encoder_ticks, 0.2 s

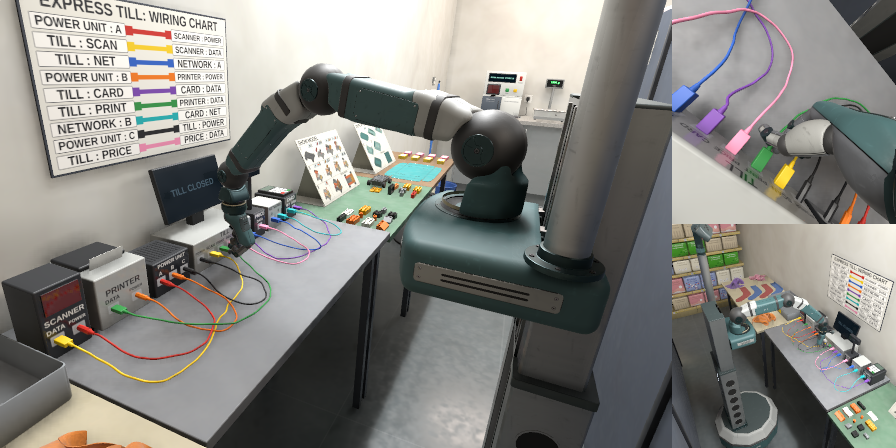R joints 12 73 62 45 169, 695 -143 840, 61 -1 -80, -80 1 -61, 0, tips 53 53 113, 21 45 120, 5 37 70. Torso joints 752. Base. Camera 22 709 1343, 36 -86 -36, -91 -40 5
2184,2879,2751,2559,3971,0,53,53,113,21,45,120,5,37,70,752,0,0,2048

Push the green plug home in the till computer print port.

2184,2891,2730,2568,3971,0,54,53,114,20,45,119,5,36,70,752,0,0,2048
